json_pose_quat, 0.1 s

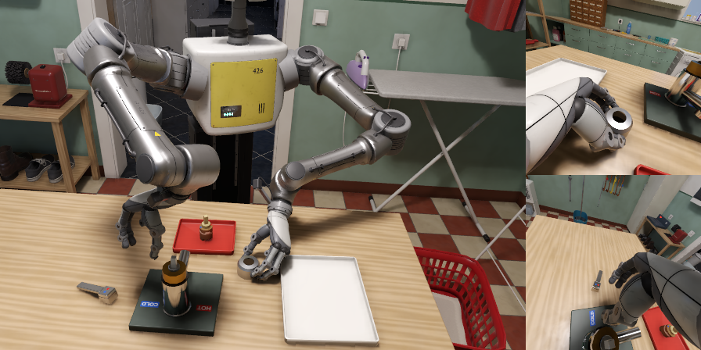R 629 -404 175, 16 -15 -98, -83 -56 -5, 53, tips 13 16 134, 26 85 135, 7 85 135, -11 43 71. L 604 -145 22, 9 -70 -71, -99 -14 0, 48, tips 13 -16 134, 26 -81 136, 6 -80 135, -11 -44 65. Base. Camera 1333 -454 773, -78 35 -52, 37 93 6
{"right": {"position": [0.629, -0.404, 0.175], "rotation": [0.028, 0.876, -0.470, 0.107], "gripper": 0.053, "thumb": [0.013, 0.016, 0.134], "index": [0.026, 0.085, 0.135], "middle": [0.007, 0.085, 0.135], "ring": [-0.011, 0.043, 0.071]}, "left": {"position": [0.604, -0.145, 0.022], "rotation": [0.253, 0.697, -0.606, 0.288], "gripper": 0.048, "thumb": [0.013, -0.016, 0.134], "index": [0.026, -0.081, 0.136], "middle": [0.006, -0.080, 0.135], "ring": [-0.011, -0.044, 0.065]}, "base": [0.000, 0.000, 0.000]}

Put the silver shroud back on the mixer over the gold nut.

{"right": {"position": [0.620, -0.415, 0.170], "rotation": [0.037, 0.908, -0.397, 0.129], "index": [0.026, 0.086, 0.135], "middle": [0.007, 0.086, 0.136]}, "left": {"position": [0.604, -0.145, 0.051], "gripper": 0.033, "thumb": [0.015, -0.039, 0.130], "index": [0.024, -0.068, 0.134], "middle": [0.006, -0.069, 0.132], "ring": [-0.011, -0.045, 0.062]}}
